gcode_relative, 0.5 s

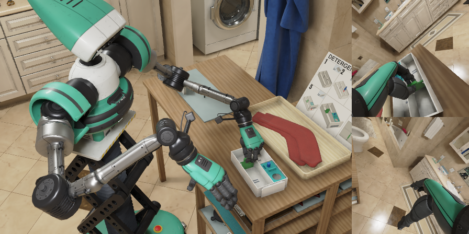R 534 -279 389, 0 0 -100, 100 0 0, 96, tips 15 -12 123, 21 106 124, 4 106 125, -13 107 122, -28 104 102. L 516 198 63, 1 -1 -100, -72 70 -2, 3, tips 15 -35 124, 24 -53 125, 6 -54 125, -10 -43 56, -22 -42 51. Base. Camera 774 -922 1196, -35 70 -62, 91 40 -7

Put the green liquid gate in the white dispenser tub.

T2 G91 G1 X-0.1 Y0.2 Z3.4 A0.0 B0.0 C0.0 S7.7
T2 M100 (thumb) -1.7 14.1 3.3
T2 M100 (index) 2.0 -9.0 2.3
T2 M100 (middle) -0.2 -6.9 1.7
